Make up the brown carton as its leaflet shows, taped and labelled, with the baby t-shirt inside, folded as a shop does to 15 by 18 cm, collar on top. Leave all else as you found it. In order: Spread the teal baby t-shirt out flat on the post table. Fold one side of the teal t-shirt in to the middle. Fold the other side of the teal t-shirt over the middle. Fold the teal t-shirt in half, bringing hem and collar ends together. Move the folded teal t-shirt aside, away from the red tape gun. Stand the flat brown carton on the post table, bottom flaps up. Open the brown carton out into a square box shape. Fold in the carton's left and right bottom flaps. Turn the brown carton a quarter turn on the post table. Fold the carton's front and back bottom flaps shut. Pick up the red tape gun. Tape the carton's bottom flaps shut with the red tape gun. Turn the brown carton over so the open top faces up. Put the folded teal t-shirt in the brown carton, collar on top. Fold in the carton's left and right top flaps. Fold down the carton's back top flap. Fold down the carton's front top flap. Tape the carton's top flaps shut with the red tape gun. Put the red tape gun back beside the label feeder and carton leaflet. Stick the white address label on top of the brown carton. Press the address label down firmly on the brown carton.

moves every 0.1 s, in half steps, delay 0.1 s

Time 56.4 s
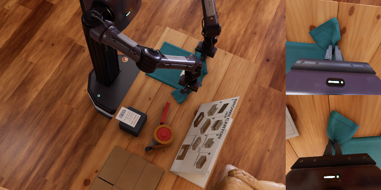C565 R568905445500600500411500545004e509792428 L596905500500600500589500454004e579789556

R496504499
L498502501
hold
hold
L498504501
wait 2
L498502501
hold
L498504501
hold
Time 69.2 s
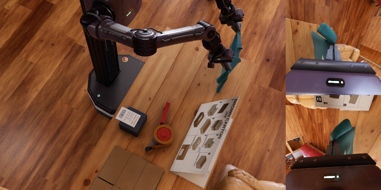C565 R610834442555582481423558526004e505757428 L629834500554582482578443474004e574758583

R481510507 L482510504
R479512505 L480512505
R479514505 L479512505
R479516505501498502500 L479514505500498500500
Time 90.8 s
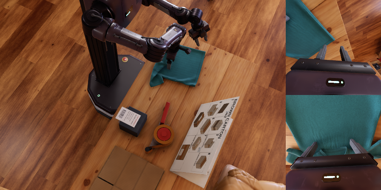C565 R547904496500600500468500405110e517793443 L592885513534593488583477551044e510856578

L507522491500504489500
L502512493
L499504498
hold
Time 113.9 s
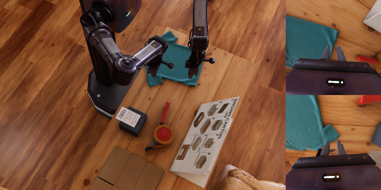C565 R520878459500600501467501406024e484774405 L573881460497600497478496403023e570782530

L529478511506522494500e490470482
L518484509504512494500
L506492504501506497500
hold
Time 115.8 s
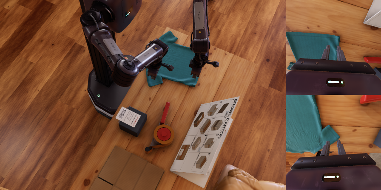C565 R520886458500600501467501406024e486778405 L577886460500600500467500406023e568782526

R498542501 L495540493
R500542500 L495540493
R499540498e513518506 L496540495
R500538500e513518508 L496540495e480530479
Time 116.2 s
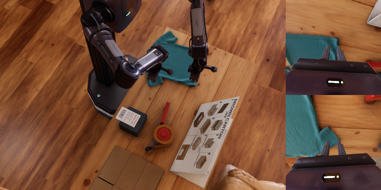C565 R520895457500600501467501406024e488783406 L577895458500600500467500406023e565789522

R500534500 L496536495
R498530501 L498528494
R496528501 L495528498
R500518500 L497518499
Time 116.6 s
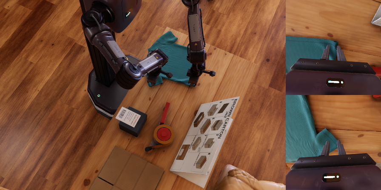C565 R520902457500600501467500406024e489787407 L576902456500600500467500406023e562793519

R501512502 L498510501
L498502501
L499500503500500500497
L499498504500500500496
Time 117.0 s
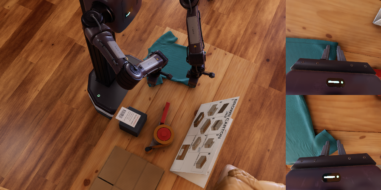C565 R521904457500600501467501406024e489789408 L576904455500600500467500406023e560795518

L499498504500500500508
hold
hold
hold
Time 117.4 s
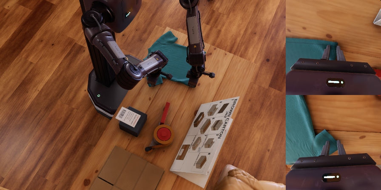C565 R521904457500600501467501406024e489789407 L576904456500600500467500406021e560795518

hold
hold
R499498504
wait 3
R501500502
R501502502 L497502503
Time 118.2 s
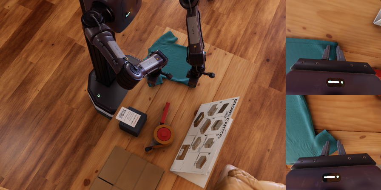C565 R521904457500600501467501406024e489789408 L576904456500600500467500406021e560795518

R499502503
R499502503 L499504503
R499502503
R499504503 L499504504
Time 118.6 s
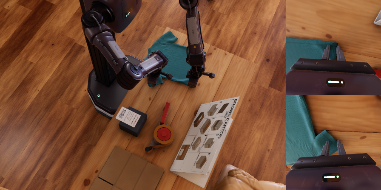C565 R521905457500600501467501406024e489789408 L576905455500600500467500406021e560796517

hold
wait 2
R499502503500500500493 L499502504500500500495
R499504503
L499504503
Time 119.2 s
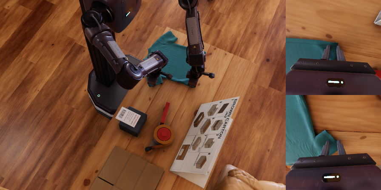C565 R521905457500600500467500406024e489789408 L576905456500600500467500406021e559796517

R499502503500500500504
L497502503
hold
R499504503500500500494 L497504503498500501494
hold
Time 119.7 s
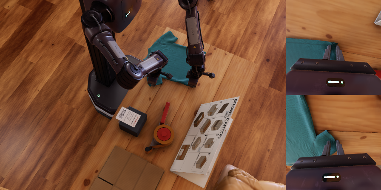C565 R521905457500600500467500406018e489789408 L576905456500600500467501406010e560796517

R498502501500500500493 L497502503
R498502501500500500504
L497504503
R499504503
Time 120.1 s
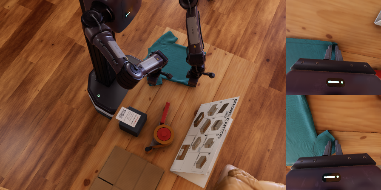C565 R521905457500600500467500406012e489789408 L576905456500600500467500406010e560796518

R499504503500500500496 L497504503500500500497
hold
R498502501500500500496
hold
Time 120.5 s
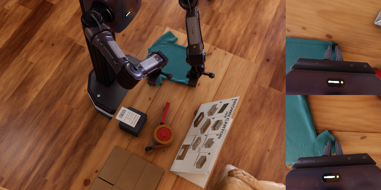C565 R521905457500600500467500406012e489789408 L576905456501600500467500406005e560796518

R498504501
R498504501500500500497 L497502503
hold
L499504503
R498504501500500500509
hold
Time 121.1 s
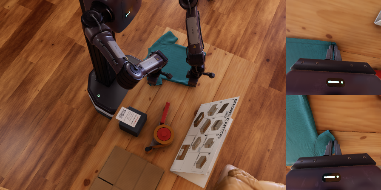C565 R521905457501600500467500406002e489789408 L576905456500600500467500406005e560796517

hold
hold
R498504501501500502495 L497504503500500500495
hold
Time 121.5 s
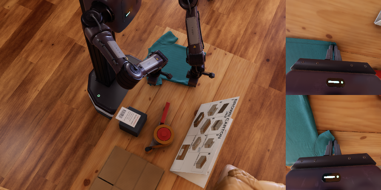C565 R521905457501600500467500406006e489789408 L576905456500600500467500406005e559796517

hold
hold
L499502503
hold
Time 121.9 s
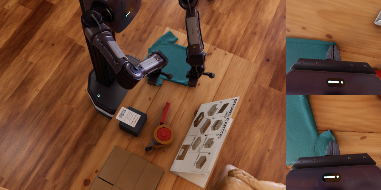C565 R521905457500600501467500405001e489789408 L576905456501600500467500406001e559796517

hold
L497504503
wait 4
R499500503 L497500503
R499494504 L498498505
R501486508 L499494504
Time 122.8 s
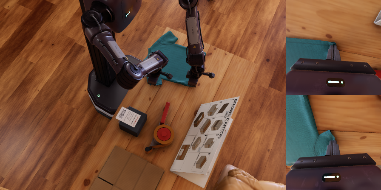C565 R521905457500600501467500406001e489789408 L576905456500600500467500406001e560796518

R501478510 L500488506
R502474512 L498482507
R503470514 L498480507
R503468516 L500480506
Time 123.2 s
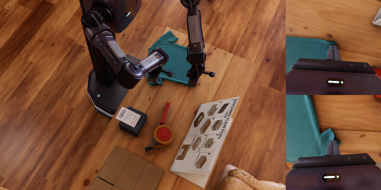C565 R521899459500600501467500406001e490786408 L576902456500600500467500406000e561793519

R505472513498502501500 L500484506
R503484508 L499490504
hold
L499498503
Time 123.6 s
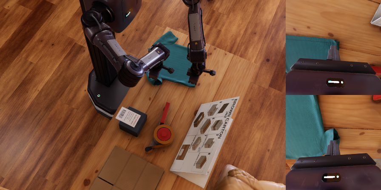C565 R522896461500600500466500406001e491785409 L576900457500600500467500406000e562792520

hold
hold
R499498503 L499498503500500500510
L499498503500500500508
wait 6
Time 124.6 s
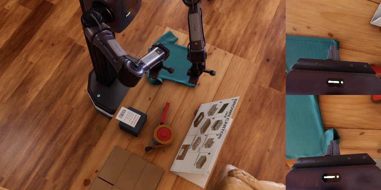C565 R522895461500600500466500406001e491785409 L576900457500600500467500406005e562792520

L498498505500500500506
hold
hold
hold
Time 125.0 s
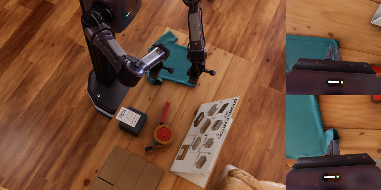C565 R522896461500600500466500406001e491785409 L576900457500600501467501406006e562792520

hold
hold
L499498504500500500506
hold
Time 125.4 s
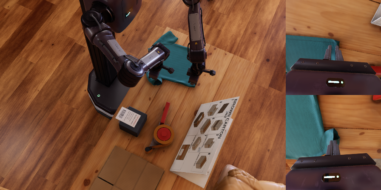C565 R522896461500600500466500406001e491785409 L576900457500600501467501406018e562792520

L499498504498500501506
L498498505
L498498505500500500506
hold
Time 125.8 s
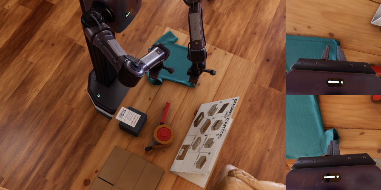C565 R522896461500600500466500406001e491785408 L576900457500600500467500406030e563792521

L497498503500500500506
hold
L499498504
L499500504
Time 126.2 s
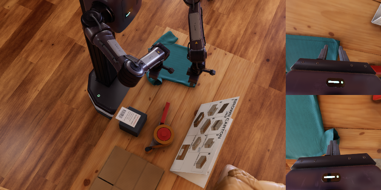C565 R522896461500600500466500406001e491785409 L576900457500600500467500406036e563792521

L499504503
L499508503
L499508503
L499510503
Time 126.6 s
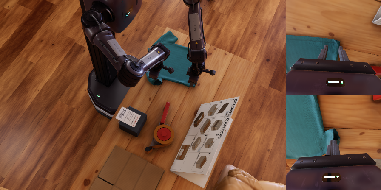C565 R522896461500600500466500406001e491785409 L576901457500600500467500406036e563793520

L499510503
L498510505
L498508505
L499506503
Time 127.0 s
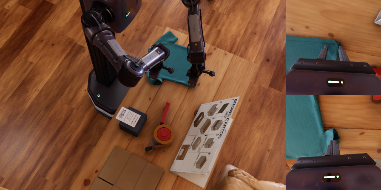C565 R522896461500600500466500406001e491785409 L576904457500600500467500406036e562794520

L501502502
hold
hold
hold
L497500503
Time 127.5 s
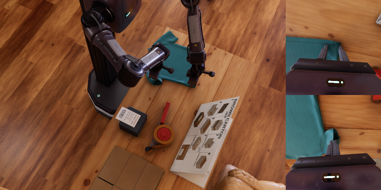C565 R522896461500600500466500406001e491785409 L576904457500600500467500406036e562795520

L499502503
L499502503
hold
L497500503
L497502503
hold
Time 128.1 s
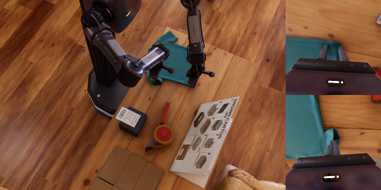C565 R522895461500600500466500406001e491785409 L576905457500600500467500406036e561795519

hold
L499502504500500500495
hold
hold
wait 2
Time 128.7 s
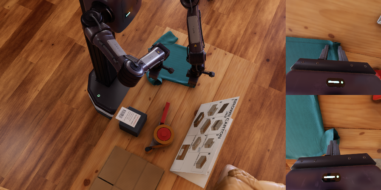C565 R522896461500600500466500406001e491785409 L576905457500600500467500406031e561795519

hold
L499502503498500501495
hold
hold
hold
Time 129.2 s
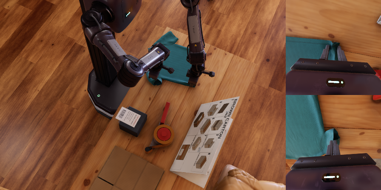C565 R522896461500600500466500406001e491785409 L576905457500600500467500406026e561795520

L497502503500500500496
hold
hold
hold
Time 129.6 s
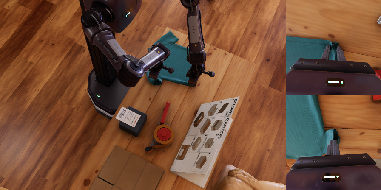C565 R522896461500600500466500406001e491785409 L576905457500600500467500406022e561795519

L499502503500500500495
hold
hold
hold
L497502503498500501496
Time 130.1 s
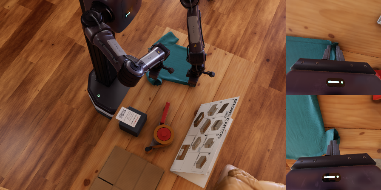C565 R522896461500600500466500406001e491785409 L576905457500600500467500406018e561796519

hold
hold
hold
L499502503500500500496
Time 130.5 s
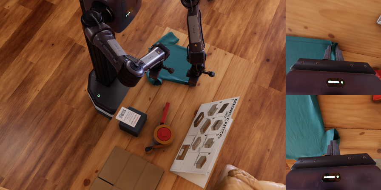C565 R522896461500600500466500406001e491785409 L576905457500600500467500406014e562795520

hold
L497504503500500500497
hold
hold
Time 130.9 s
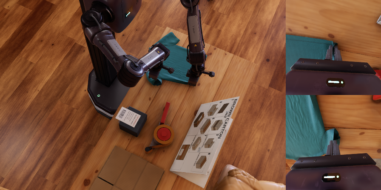C565 R522895461500600500466500406001e491785409 L576905457500600500467500405005e561796519

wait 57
R499496504 L499500504
R500494506 L499498504
R503490508 L498494505
R504486511 L498488505
R503482516 L499484504500500500495
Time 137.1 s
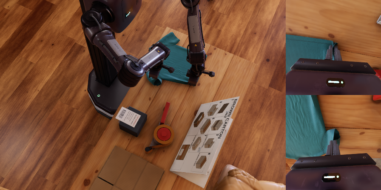C565 R522894462500600500466500406001e491784409 L576905457500600500467500406005e562795520

R503482516 L501482504
R504482518 L499482504
R507482519 L498482505
R507482519500498500500 L499484504
